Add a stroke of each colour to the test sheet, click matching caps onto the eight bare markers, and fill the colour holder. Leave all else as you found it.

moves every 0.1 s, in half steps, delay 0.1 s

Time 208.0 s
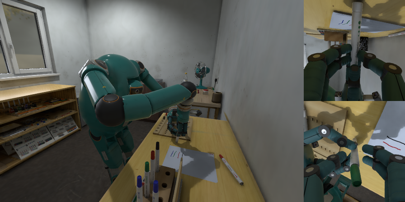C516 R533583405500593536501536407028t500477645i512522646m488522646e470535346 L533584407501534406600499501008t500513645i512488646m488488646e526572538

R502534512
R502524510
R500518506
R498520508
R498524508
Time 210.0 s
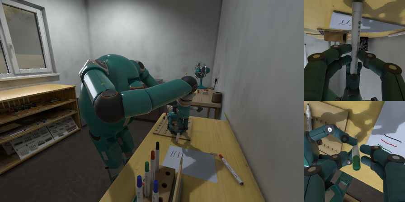C516 R533576402500593535500535407020t500481645i512517646m488519646e470531344 L533585407501534406600499501008t500513645i512489646m488489646e526572538

Rt500501500i500499500m500499500
Rt500503499i500497499m500497499
Rt500503501i500496501m500497501
Rm500496501
Rt500503501i500496501
Rt500504500i500495500m500495500
Rt500505500i500494500m500494500
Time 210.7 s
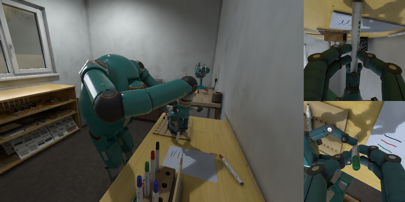C516 R533576402500593536500536407010t500486645i512513647m488514647e470531344 L533585407501534406600499501008t500513645i512488646m488489646e526572538

Rt500505500i500494500m500494500
Rt500501499i500498499m500498499
Rt500504498i500497498m500497498
Rt500505497i500497497
Rt500507497i500495498m500495498
Rt500506498
Ri500496499
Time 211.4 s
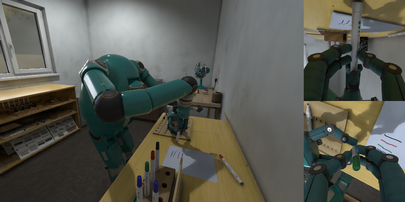C516 R533577402500593536500536407004t500489645i512509647m488511647e470531344 L533585407501534406600500501008t500513645i512489646m488489646e526572538

hold
R500500500 Lt500483492i500515494m500516493
L500502502t500494498i500505498m500505498
Lt500501500i500499500m500499500
L500502504t500502500i500498500m500498500
L500500506t500503500i500497500m500497500
R500496494 L500498510i500497500m500497500
R500492484 L500492514t500502500m500497500
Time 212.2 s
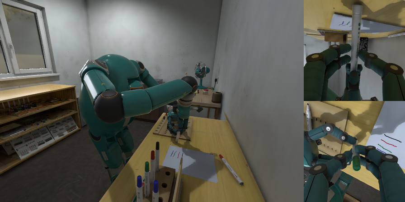C516 R533576402500593536500536407004t500489645i512509647m488511647e470531344 L533585408501534406600500501014t500516645i512486646m488486646e526572538

R496484468498502500500 L502490526504496504500t500502500i500498500m500497500
R490476452492504500500 L502488536510490508500i500498500
R480466436484510502500 L504486544516484512500
R470460426478514504500 L506486548520480514500t500501500m500499500
R464454418474518504500 L508486550522476516500
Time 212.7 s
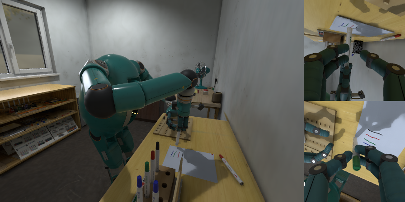C516 R530570390501596528495528404004t500489645i512509647m488511647e465526341 L534582417506543410599506510019t500519645i512483646m488483646e524572544

R460452414470520504500 L508488550524476518500i500499500
R460454412470520506500 L510488548526476518500
R460458410472518506500 L510488548526476516500
R460470408478514504500 L510488548524474516500e512488494
R460482404486508502500 L510488548524474518500e514486492
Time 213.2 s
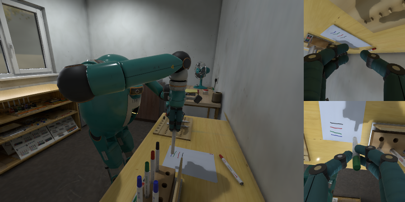C516 R521559369500600505479505402004t500489645i512509647m488511647e454513336 L536579430516561423594515531020t500519645i512482646m488482646e525570546

R462494398492504502500 L510486548524476518500e520482490
R464502396 L510490548526476518500
R466506396 L510496548526476518500
R468504402 L510498546524476518500
R470504414 L510504548524476518500
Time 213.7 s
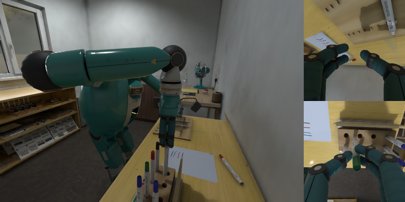C516 R510557339499600498475498403004t500489645i512509647m488511647e437506333 L539577445520581445579520558020t500519645i512482646m488482646e530566544

R474506430 L510510548526476518500
R484504454 L510512548526476516500
R492504474 L510512548524476516500e524464508
R496502488 L510514548524476518500e534444518
L512512548524474518500e534436518
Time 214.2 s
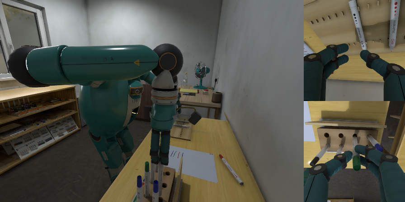C516 R505558325499600498475498403004t500489645i512509647m488511647e431503333 L542580458516594469561515578020t500519645i512482646m488482646e534560544

L512512548526474518500e530438516
L512512548524476518500e526440516
L510512546524478518500e520448514
L510512542522480516500e514458510
L508508532516484512500e510468508
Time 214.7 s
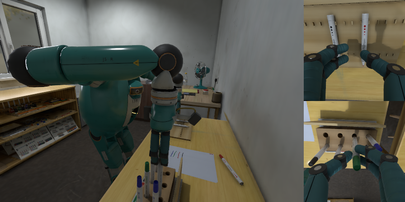C516 R504558325499600498475497403004t500489645i512509647m488511647e431503333 L545584472505600493540504592020t500519645i512482646m488482646e542544549

L504508522510488508500e506480506
L502502510506494504500e504490502
hold
hold
R502502500 L504508498
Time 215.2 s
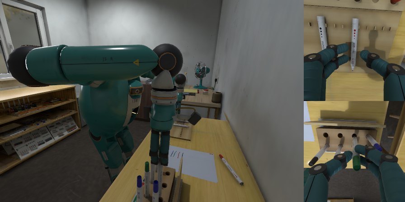C516 R504558325499600498475497403004t500489645i512509647m488511647e431503333 L546585476500600501533500594020t500519645i512482646m488482646e544539550

R504504500 L510516498
R504508500 L514526496
R504510500 L516532494
R504512500e504498500 L516538494
R504514500 L514540494498502498500
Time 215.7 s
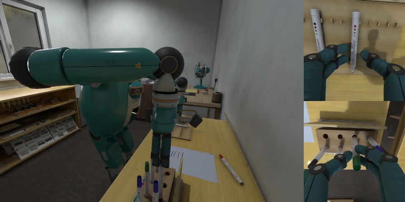C516 R505560325499600498475497403004t500489645i512509647m488511647e432504333 L549591475500600501533499594020t500519645i512482646m488482646e543541549

R502514500 L510534496
R500514500 L504526500
R500512500 L500520500
R500508500 L500512500
hold
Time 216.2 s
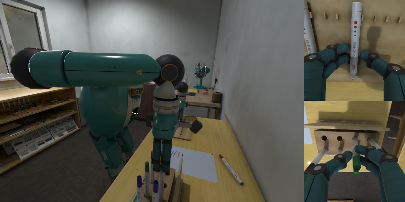C516 R506563325499600498475497403004t500489645i512509647m488511647e432504333 L550598474500600500534500594020t500519645i512482646m488482646e542545549

L500504500
hold
Li500500501m500499501
Lt500496500i500503500m500503500
R500504500 Li500504500m500504500
R500510500 Lt500495500i500505500m500504500
R500516500 Lt500495500i500504500m500504500
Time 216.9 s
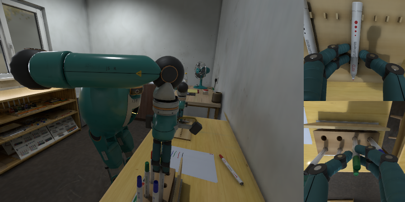C516 R506565325499600498475497403004t500489645i512509647m488511647e432504333 L551598474501600500534500594015t500517645i512484646m488485646e542545549

R500520500 Li500504500m500504500
R500524498500500498500 Lt500495500i500500501m500505500
R500524498 Lt500495498i500504499m500504499
R500518500 Lt500485493i500511495m500511495
R500512500t500504498i500497499m500496499 Lt500476487i500518491m500517491
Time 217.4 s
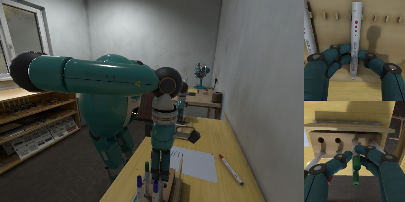C516 R505570324499600498475498403004t500489645i512509647m488511647e432506333 L551598474501600500534500594010t500514646i512487647m488487647e542545549

R500508500t500501500i500499500m500499500 Lt500475486i500519491m500519491
R500506498t500499500i500501500m500501500 Li500519491
R500502498t500498500i500502500m500502500
R500498498t500497500i500504500m500503500
R500490498t500496500i500505500m500504500
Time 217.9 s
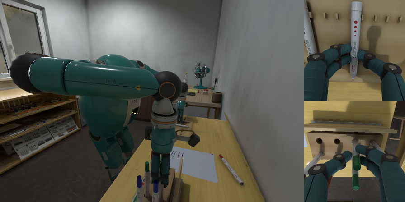C516 R505572324499600498475498403007t500487646i512510647m488512647e432507333 L551598474501600500534500594008t500512645i512488646m488488646e542545549

R500486496t500494500i500508500m500506500
Rt500496500i500506500m500504500
Ri500503500
hold
hold
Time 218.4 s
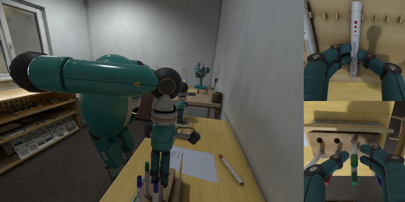C516 R505570324500600498475498403019t500481646i512517647m488518647e431506333 L551598474501600500534500594008t500512644i512488646m488488646e542545549

R500492500 L500496500
R500482500 L500488500
R500470500 L500474500
R500462504 L502464502500502500500
R496456514500498500500 L506454506498508498500
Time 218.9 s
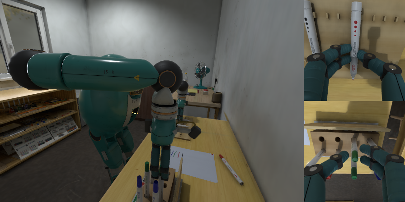C516 R505566324500600498475497403019t500481646i512517647m488518647e431505333 L551596474501600500534500594008t500512644i512488646m488488646e542544549

R494456526500496500500 L510448512494516496500
R490464546500492500500 L514442518492524494500
R488474566502488500500m500499500 L520444522492530492500
R484484584502484500500 L524450526492534490500
R480494598500482500500 L526458532490534490500
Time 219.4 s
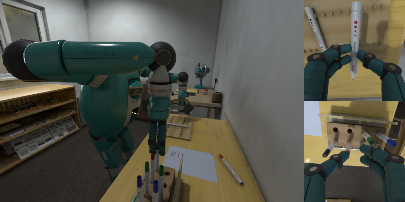C516 R503556335500600498482498402019t500481646i512517647m488517647e429500334 L554580478506600493552503585008t500512644i512488646m488488646e543536555

R480500608500480500500 L532468538490534490500
R482500608502480502500 L536478542490536490500
R488502608502480502500 L542490546490536490500
R494506608502480500500e540520496 L544498550490536490500
R502510608502480500500e562530498 L544500550490536490500
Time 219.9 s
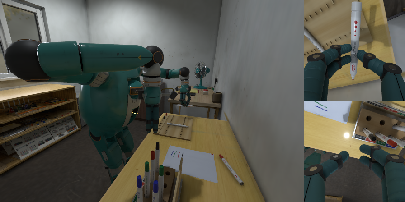C516 R499556364500600498501498400019t500481646i512517647m488517647e430500334 L564574489511598481577504564008t500512644i512488646m488488646e537528570

R510510608502480500500 L544500550490534490500
R518516608502480502500 L540504544490530490500
R524516606502480502500 L534500536492526492500
R526516606500480500500 L524500526494520494500
R526516608500482500500 L514500518496514496500
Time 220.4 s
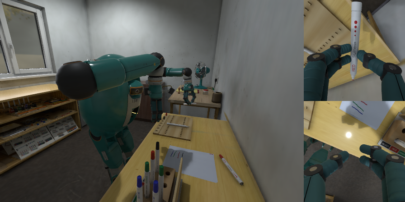C516 R503559393500600499519499402019t500481646i512517647m488517647e453511336 L575574500512595470592501540008t500512644i512488646m488488646e529524581

R526516608502482500500e612518554 L506500510
R524516608502480500500e604500560
R524516608502480500500e598504570
R524516606502480500500 L500500500t500477488m500520491
R526516606502480500500
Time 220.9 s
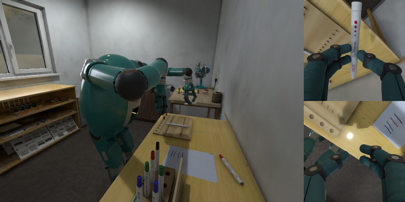C516 R509563419500600499535499406019t500481646i512517647m488517647e483516351 L576574501512594468593500536008t500512644i512488646m488488646e528524583

R524516608502480500500
R524516608502480500500
R526516608502480498500
R524516606502480498500
R524518606500480500500
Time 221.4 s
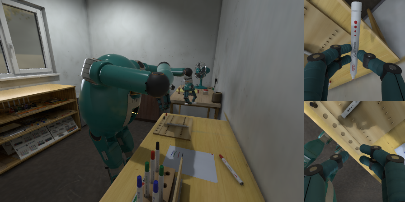C516 R517568451500600499553499415019t500481646i512517647m488517647e503520376 L576574501512594468593500536008t500512645i512488646m488488646e528524583

R524522606500480500500
R524528604502480500500
R524532602502480498500
R524538600502480498500
R522540598502480500500
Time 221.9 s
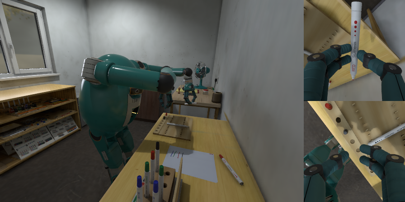C516 R523575479500600499568499427019t500481646i512517647m488517647e512522403 L576574501512594468593500536008t500512645i512488646m488488646e528524583

R520540594502482500500
R518536580502484498500
R516530564502488498500
R512522546502492498500
R508514530502494498500
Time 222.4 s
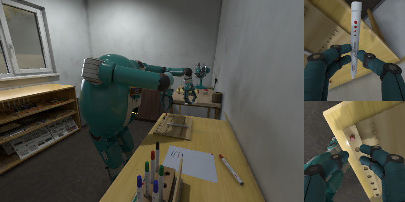C516 R528585500500600499578500437019t500481646i512517647m488517647e511526427 L576574501512594468593500536008t500512645i512488646m488488646e528524583

R504506514
hold
hold
hold
R500506500
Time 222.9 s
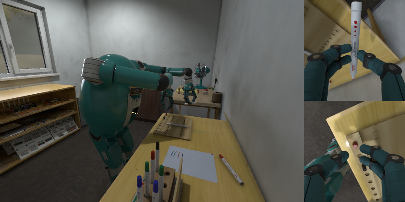C516 R529586503501600500579500439019t500481646i512517647m488517647e510526431 L576574501512594468593500536008t500512645i512488646m488488646e528524583

R500514500
R500524500
R500530500e500508500
R500534500
R500534500
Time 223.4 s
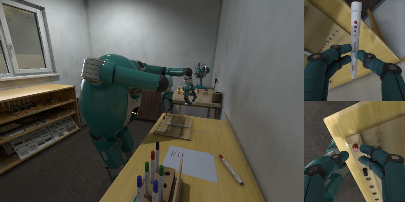C516 R529592503501600500579500439019t500481646i512517647m488517647e510528431 L576574501512594468593501536008t500512645i512488646m488488646e528524583

R498528500
R498522500
R500516500
R500510500
hold
